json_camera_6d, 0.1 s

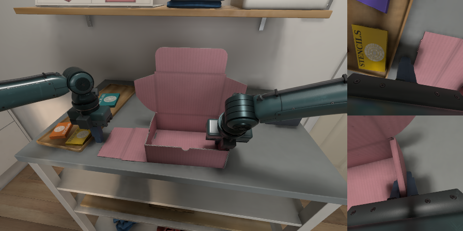R 150 81 525, 5 42 90, 99 6 -9, 9. L -250 77 552, 0 81 58, 99 6 -8, 0. Base. Head 8 36. Camera 1218, 0 -81 -59
{"right": {"position": [0.150, 0.081, 0.525], "rotation": [0.087, -0.905, 0.417, 0.995, 0.056, -0.086], "gripper": 0.009}, "left": {"position": [-0.250, 0.077, 0.552], "rotation": [0.103, -0.578, 0.810, 0.995, 0.058, -0.085], "gripper": 0.000}, "base": [0.000, 0.000, 0.000], "head": [0.139, 0.629]}

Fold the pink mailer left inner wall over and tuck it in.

{"right": {"position": [0.150, 0.088, 0.531], "rotation": [0.093, -0.907, 0.411, 0.994, 0.058, -0.096], "gripper": 0.007}, "left": {"position": [-0.248, 0.081, 0.555], "rotation": [0.103, -0.575, 0.812, 0.995, 0.056, -0.086], "gripper": 0.001}, "base": [0.000, 0.000, 0.000], "head": [0.140, 0.630]}
